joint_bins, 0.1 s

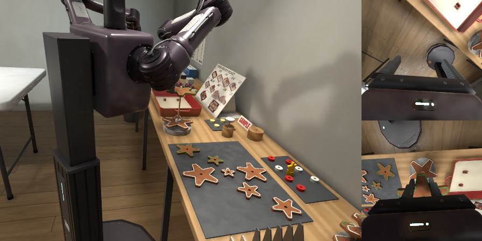R joints 129 1 -109 102 -66 32 -141, 389 63 224, 4 -3 -100, 45 89 0, 37. L joints -1 129 2 117 -70 34 127, 384 403 255, 0 0 -100, 5 -100 0, 110. Torso joints 767. Base. Camera -368 -758 555, 66 64 -40, 72 -68 10

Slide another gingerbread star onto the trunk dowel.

121 126 123 129 132 120 130 75 128 128 128 128 128 128 128 255 128 128 128 128
